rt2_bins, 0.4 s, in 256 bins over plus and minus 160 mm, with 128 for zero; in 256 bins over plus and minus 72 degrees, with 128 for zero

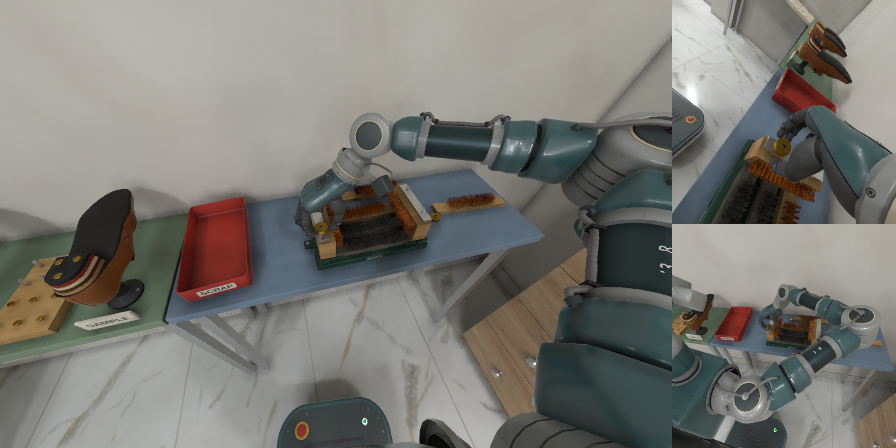R 463 -16 917, 0 0 -100, -13 99 0, 34, tips 17 21 125, 24 70 125, 7 70 126, -10 41 65, -22 40 59. Base. Camera 132 -13 1300, 66 -7 -75, -11 -99 0

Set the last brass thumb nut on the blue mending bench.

0 128 129 128 128 128 128 182 127 132 128 128 125 128 128 125 128 128 127 129 128 128 129 128 128 128
